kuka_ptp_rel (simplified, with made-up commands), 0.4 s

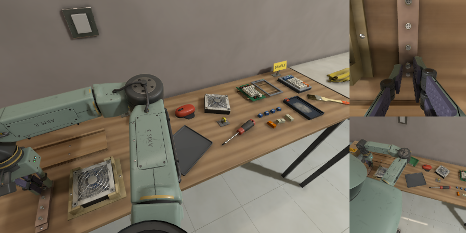R joints 17 99 -88 112 -81 89 -88, 581 290 37, 0 0 -100, -5 100 0, 17. Torso joints 610. Base. Head -20 44. Camera 233 -28 544, 68 -25 -70, -34 -94 0

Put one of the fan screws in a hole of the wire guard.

PTP_REL {A1 -0.01, A2 -0.10, A3 -0.11, A4 0.06, A5 -0.14, A6 -0.07, A7 -0.45}
GRIP(7.8)
